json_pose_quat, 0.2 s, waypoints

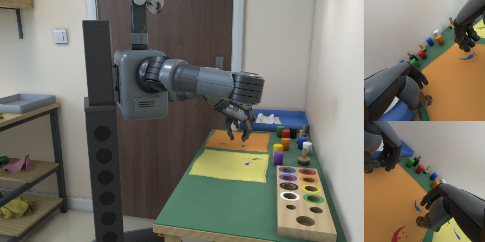R 417 -117 803, 4 -2 -100, 92 -39 5, 28, tips 17 25 123, 26 69 125, 6 69 125, -15 70 121. L 509 29 802, 3 -2 -100, -83 56 -3, 28, tips 17 -25 123, 26 -70 125, 6 -69 124, -15 -70 121. Base. Camera -150 -1302 1220, 26 93 -26, 96 -27 -1
{"right": {"position": [0.417, -0.117, 0.803], "rotation": [0.022, 0.832, 0.553, 0.011], "gripper": 0.028, "thumb": [0.017, 0.025, 0.123], "index": [0.026, 0.069, 0.125], "middle": [0.006, 0.069, 0.125], "ring": [-0.015, 0.070, 0.121]}, "left": {"position": [0.509, 0.029, 0.802], "rotation": [0.008, -0.467, 0.884, -0.014], "gripper": 0.028, "thumb": [0.017, -0.025, 0.123], "index": [0.026, -0.070, 0.125], "middle": [0.006, -0.069, 0.124], "ring": [-0.015, -0.070, 0.121]}, "base": [0.000, 0.000, 0.000]}

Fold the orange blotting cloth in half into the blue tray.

{"right": {"position": [0.415, -0.120, 0.795], "rotation": [0.022, 0.833, 0.553, 0.012], "ring": [-0.015, 0.069, 0.121]}, "left": {"position": [0.507, 0.027, 0.794], "rotation": [0.008, -0.466, 0.884, -0.014], "middle": [0.006, -0.070, 0.124]}}
